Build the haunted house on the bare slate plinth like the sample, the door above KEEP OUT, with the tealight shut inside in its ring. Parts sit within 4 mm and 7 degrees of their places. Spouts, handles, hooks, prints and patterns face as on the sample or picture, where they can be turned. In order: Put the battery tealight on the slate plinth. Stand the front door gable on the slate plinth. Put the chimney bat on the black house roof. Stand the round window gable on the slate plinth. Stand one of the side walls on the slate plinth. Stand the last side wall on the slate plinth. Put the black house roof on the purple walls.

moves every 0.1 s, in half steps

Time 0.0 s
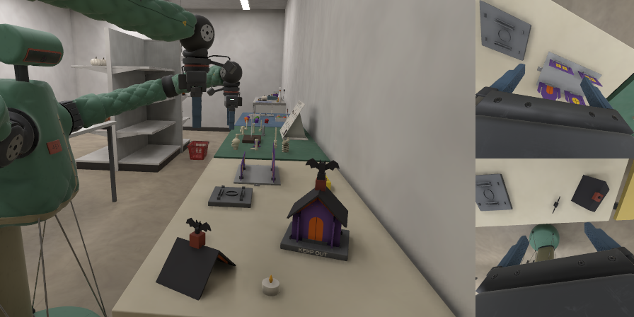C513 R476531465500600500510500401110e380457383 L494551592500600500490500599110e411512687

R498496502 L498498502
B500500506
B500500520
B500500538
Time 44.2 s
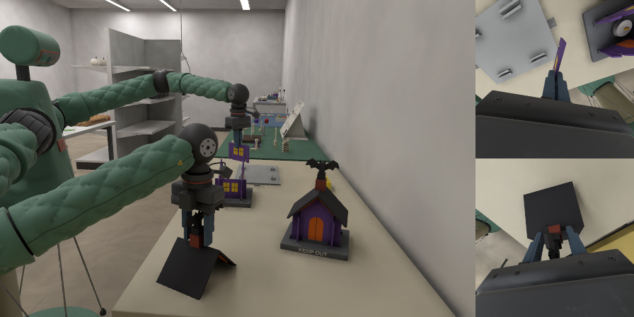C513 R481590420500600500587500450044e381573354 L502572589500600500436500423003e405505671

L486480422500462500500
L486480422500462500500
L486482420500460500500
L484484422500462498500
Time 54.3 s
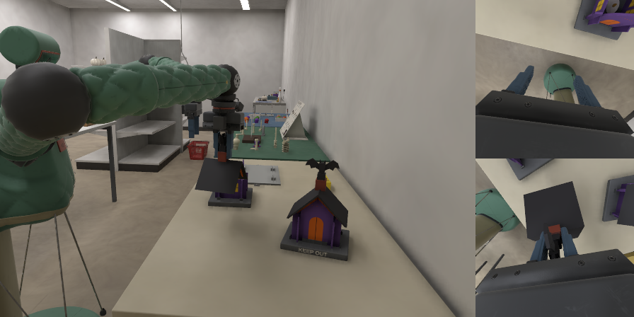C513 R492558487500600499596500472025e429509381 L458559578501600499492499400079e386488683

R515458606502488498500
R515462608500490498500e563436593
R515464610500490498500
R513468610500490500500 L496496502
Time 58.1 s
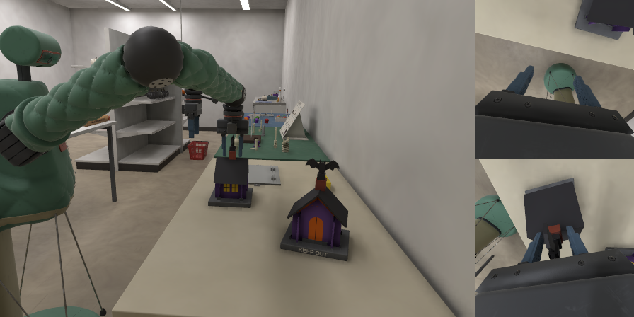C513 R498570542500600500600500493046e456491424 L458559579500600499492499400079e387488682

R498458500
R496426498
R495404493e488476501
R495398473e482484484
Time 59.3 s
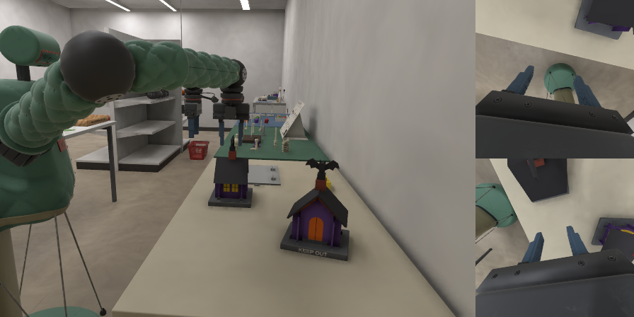C513 R497555509500600500600500493046e440497397 L458559579500600499492499400079e386488683

R496510498
hold
hold
hold
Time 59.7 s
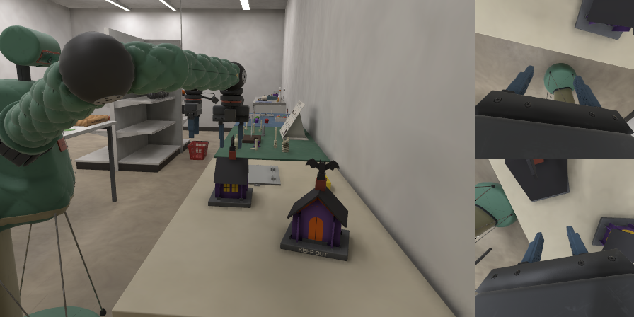C513 R497555509500600500600500493046e440498396 L458559579500600499492499400079e387488682

R498498500
hold
R498498500
hold
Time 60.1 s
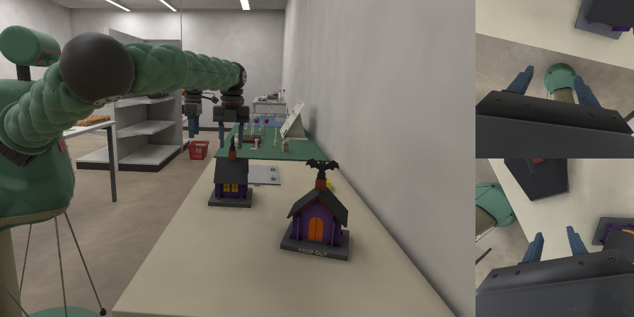C513 R497556509500600500600500493046e440498396 L458559579500600499492499400079e387488682

hold
hold
hold
hold
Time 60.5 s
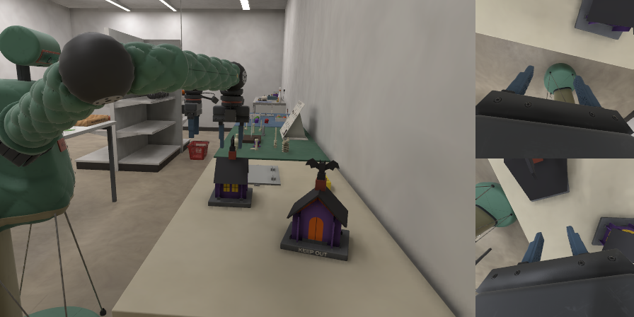C513 R497556509500600500600500493046e440498396 L458559579500600499492499400079e387488682

hold
hold
hold
hold
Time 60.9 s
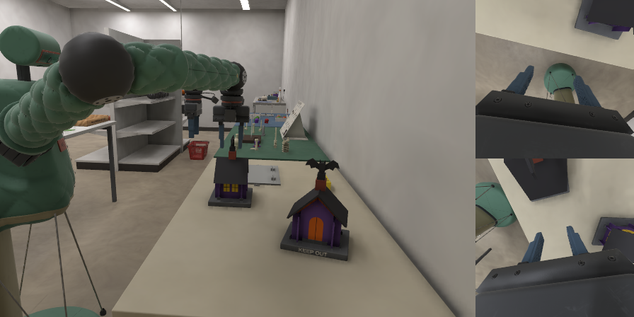C513 R497556509500600500600500493046e440498396 L458559579500600499492499400079e387488682

done
